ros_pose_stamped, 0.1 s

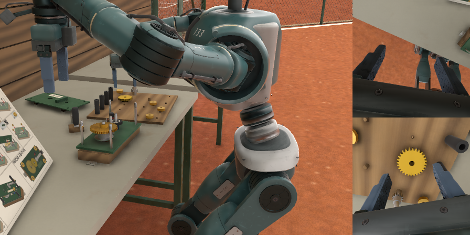R 416 -463 85, 0 0 -100, 94 33 -1, 68. L 416 322 317, 0 0 -100, 0 -100 0, 80. Base. Camera 118 1154 559, 5 -93 -35, -100 -6 2
right_pose: {position: {x: 0.4158, y: -0.4629, z: 0.0848}, orientation: {x: -0.577, y: -0.817, z: 0.003, w: 0.001}}
right_gripper: {position: 0.0680}
left_pose: {position: {x: 0.4165, y: 0.3220, z: 0.3169}, orientation: {x: 1.000, y: 0.001, z: -0.002, w: 0.001}}
left_gripper: {position: 0.0800}
base: {forward: 0.0000, left: 0.0000, turn_left: 0.000}

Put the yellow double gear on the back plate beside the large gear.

right_pose: {position: {x: 0.4169, y: -0.4631, z: 0.0694}, orientation: {x: -0.577, y: -0.817, z: 0.003, w: 0.001}}
base: {forward: -0.0001, left: 0.0000, turn_left: 0.000}
